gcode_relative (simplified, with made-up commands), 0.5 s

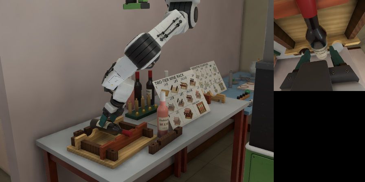R 604 216 115, 53 5 -85, -10 100 0, 67. Base. Camera -352 1036 619, 65 -71 -27, -74 -67 -3

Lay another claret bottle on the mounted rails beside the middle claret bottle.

G91 G1 X15.1 Y-40.4 Z74.6 A0.1 B0.7 C0.1 S66.9
